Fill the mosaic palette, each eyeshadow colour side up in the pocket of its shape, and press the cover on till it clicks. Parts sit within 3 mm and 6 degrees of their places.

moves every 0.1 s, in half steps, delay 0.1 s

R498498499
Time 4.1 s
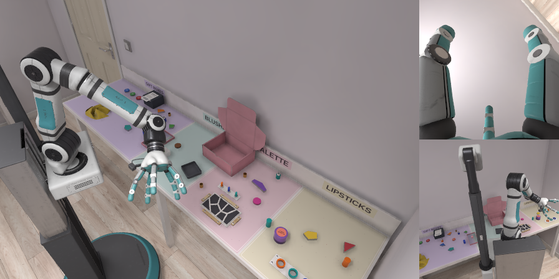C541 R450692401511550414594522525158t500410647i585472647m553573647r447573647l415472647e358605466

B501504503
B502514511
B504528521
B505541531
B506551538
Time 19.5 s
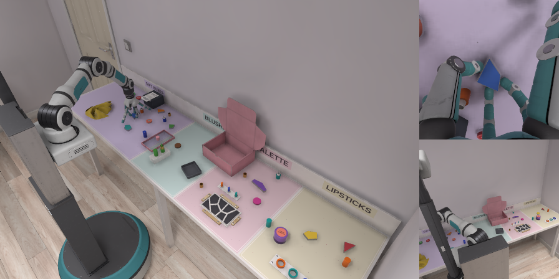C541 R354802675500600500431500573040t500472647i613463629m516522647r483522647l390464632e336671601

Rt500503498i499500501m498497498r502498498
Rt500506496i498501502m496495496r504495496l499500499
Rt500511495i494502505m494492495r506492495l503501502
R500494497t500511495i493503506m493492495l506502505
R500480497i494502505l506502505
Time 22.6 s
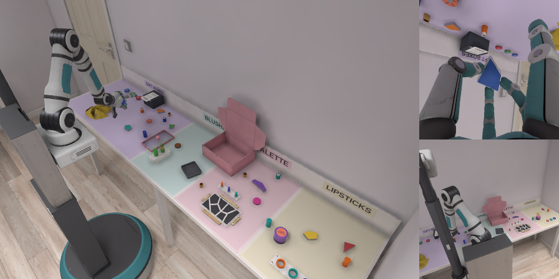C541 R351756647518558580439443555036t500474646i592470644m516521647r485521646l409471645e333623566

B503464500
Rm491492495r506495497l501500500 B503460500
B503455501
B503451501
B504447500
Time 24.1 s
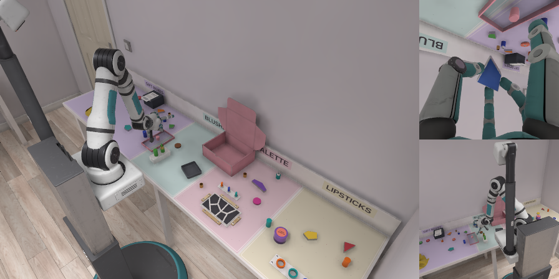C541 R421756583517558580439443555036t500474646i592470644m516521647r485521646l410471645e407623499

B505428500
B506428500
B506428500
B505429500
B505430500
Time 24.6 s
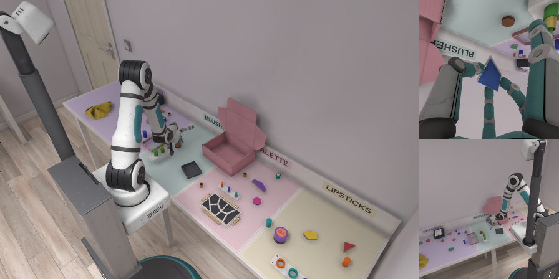C541 R449756559517558580439443555036t500474646i592470644m516521647r485521646l410471645e431623478

R498498496 B505432500
B505434501
B505436501
B504439500
B504442500
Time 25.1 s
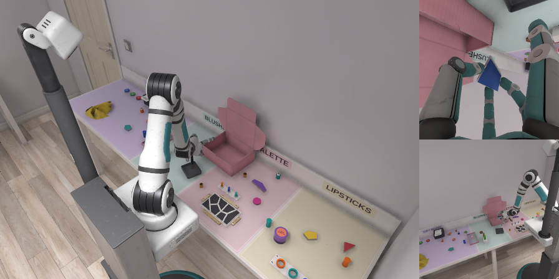C541 R479756532517558580439443555036t500474646i592470644m516521647r485521646l410471645e464623448

Rr508495497l501500500 B504445500
B504449500
B503453500
B503456500
B503460500
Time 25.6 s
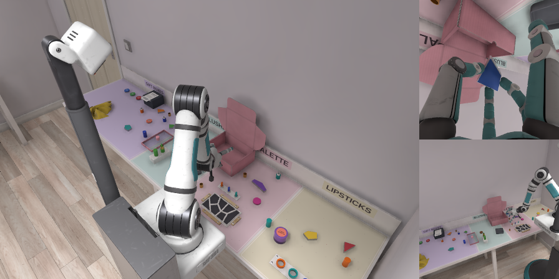C541 R501756512517558580439443555036t500474646i592470644m516521647r485521647l411471645e485623429

B503465501
B502469501
B502474500
B502479500
B501484500
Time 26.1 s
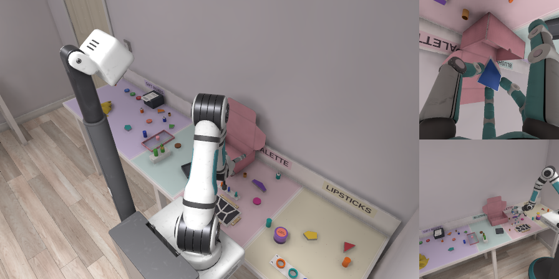C541 R513756501517558580439443555036t500474646i592470644m516521647r485521647l411471645e496623420

B500489500
B500494500
hold
hold
hold
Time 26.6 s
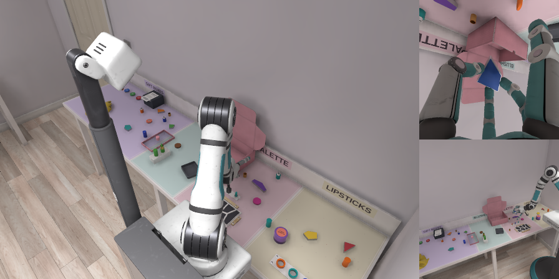C541 R517756498517558580439443555036t500474646i592470644m516521647r485521647l411471645e500623416

hold
Rm491491494
hold
hold
R495508487499500501500
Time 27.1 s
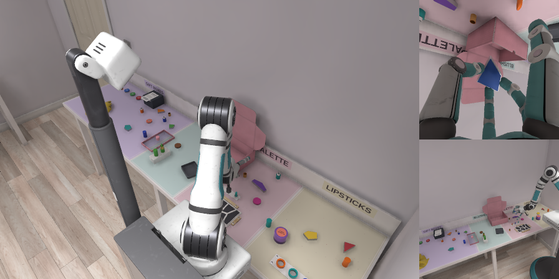C541 R517756498517558580439443555036t500474646i592470644m516521646r485521647l411471645e500623416

R490522475493500502500
R486534465480502507500
R481540461467504513500
R480544460454504518500
R481548458447506520500
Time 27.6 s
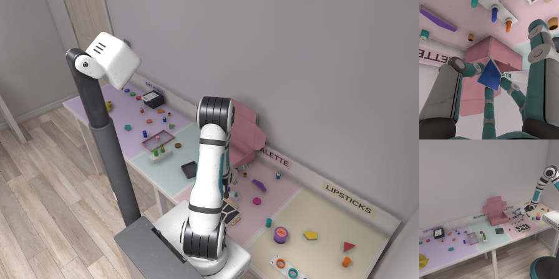C541 R514764491515570570443448564036t500474646i592470644m516521646r485521647l411471645e499623417

R485552460443510518500
R484554464441510517500
R484556467443510515500
R487560469445510513500
R490564475457508509500
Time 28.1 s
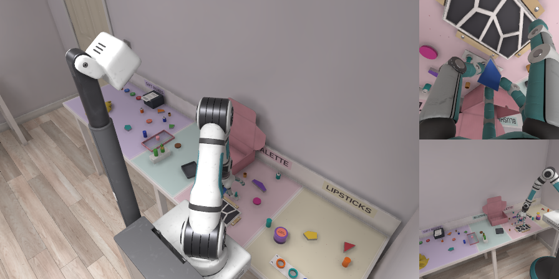C541 R508779480504597524456480587036t500474646i592470644m516521646r485521647l411471645e499627421

R493564480471506506500
R497550486
R498532493497502500500t501508497m490491495
R500514497500500500500
R500502497
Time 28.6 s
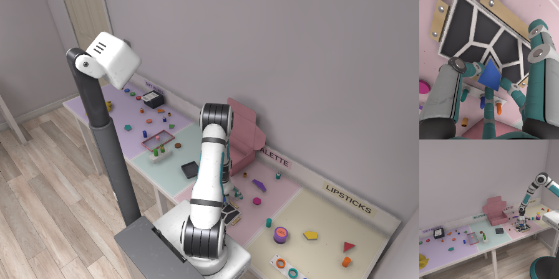C541 R507795476500600500461500592036t500474646i592470644m516521646r485521647l411471645e500639433

hold
hold
R501504501
R503510503
R501512501500498500500
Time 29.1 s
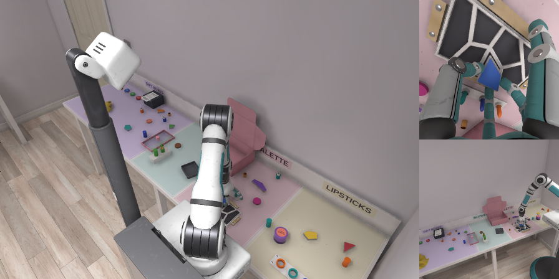C541 R507796476500600500460500592036t500474646i592470644m516521647r485521647l411471645e500640434

R500512500
R500510500
R500508497
hold
R500500497
